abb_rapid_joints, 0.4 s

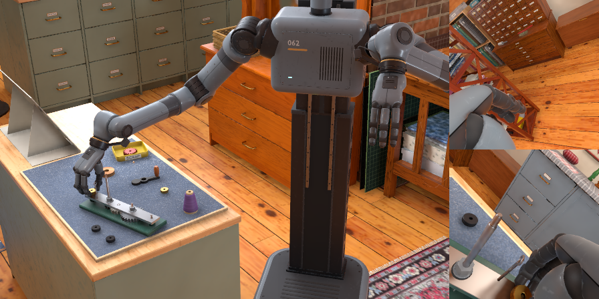R joints -14 39 25 86 40 -53 2, 411 -667 69, -1 1 -100, 89 -46 -1, 19, tips 17 31 123, 25 66 125, 6 66 124, -13 40 59. L joints 43 65 -19 129 59 -98 53, 560 216 437, 0 1 -100, -100 1 0, 96, tips 17 13 122, 29 -106 123, 6 -107 125, -18 -107 121. Torso joints 720. Base. Camera 1977 251 1094, -85 -26 -45, -27 96 -3
T_ROB_R: MoveAbsJ [-14.0,38.7,25.2,86.2,40.3,-53.2,1.9], vmax, fine, tool0;
T_ROB_R: g_MoveTo 18.8;
T_ROB_R: Set_thumb [16.8,30.7,123.2];
T_ROB_R: Set_index [25.2,66.1,124.8];
T_ROB_R: Set_middle [5.6,65.8,124.4];
T_ROB_R: Set_ring [-13.3,40.5,59.1];
T_ROB_L: MoveAbsJ [42.7,64.6,-18.6,128.9,58.7,-97.9,53.4], vmax, fine, tool0;
T_ROB_L: g_MoveTo 96.0;
T_ROB_L: Set_thumb [16.9,12.7,122.0];
T_ROB_L: Set_index [29.1,-106.0,123.5];
T_ROB_L: Set_middle [5.6,-106.9,124.6];
T_ROB_L: Set_ring [-18.0,-107.0,121.0];
Set_torso [720.3];
Set_base [0.0,0.0,0.0];

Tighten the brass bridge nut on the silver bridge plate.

T_ROB_R: MoveAbsJ [-1.6,24.8,26.6,83.4,-6.0,-70.0,55.1], vmax, fine, tool0;
T_ROB_R: g_MoveTo 3.9;
T_ROB_R: Set_thumb [17.5,40.6,120.8];
T_ROB_R: Set_index [25.3,60.0,123.4];
T_ROB_R: Set_middle [5.6,60.6,122.5];
T_ROB_R: Set_ring [-13.3,41.0,57.4];
T_ROB_L: MoveAbsJ [42.7,64.6,-18.6,129.0,58.6,-97.9,53.5], vmax, fine, tool0;
Set_base [0.1,0.0,0.0];
